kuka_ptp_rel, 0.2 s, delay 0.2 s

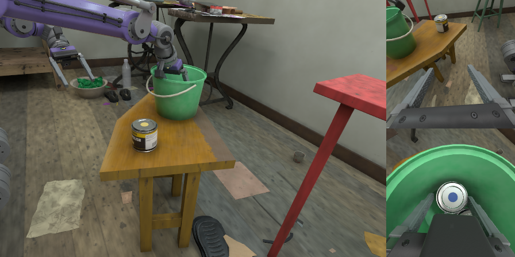R joints -9 63 88 3 48 -26, 785 -35 74, 45 14 -88, 51 -85 13, 80. L joints 15 33 137 59 86 73, 463 118 96, 17 -81 -57, -98 -16 -6, 80. Torso joints 13. Camera 331 -726 409, 53 67 -52, 82 -57 11

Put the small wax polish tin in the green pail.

R: PTP_REL {A1 -0.05, A2 -4.71, A3 -0.88, A4 -0.04, A5 0.01, A6 0.06}
